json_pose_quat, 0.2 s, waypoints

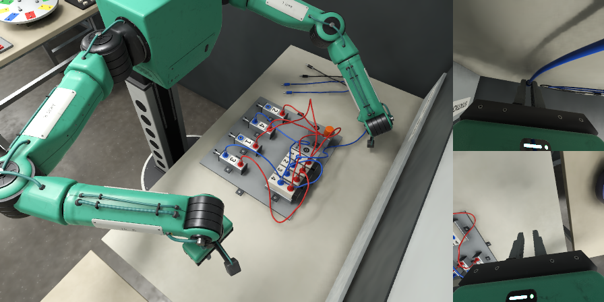R 567 -440 213, 1 1 -100, -12 -99 -1, 20. L 709 426 32, -20 80 -57, -97 -24 0, 12. Base. Camera 731 -589 956, -35 45 -82, 80 60 -1
{"right": {"position": [0.567, -0.440, 0.213], "rotation": [0.007, -0.998, 0.062, -0.005], "gripper": 0.020}, "left": {"position": [0.709, 0.426, 0.032], "rotation": [0.284, -0.698, 0.547, 0.364], "gripper": 0.012}, "base": [0.000, 0.000, 0.000]}

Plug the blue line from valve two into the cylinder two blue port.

{"right": {"position": [0.566, -0.440, 0.214], "rotation": [0.006, -0.998, 0.062, -0.006]}, "left": {"position": [0.695, 0.418, 0.076], "rotation": [0.264, -0.706, 0.565, 0.336], "gripper": 0.000}}
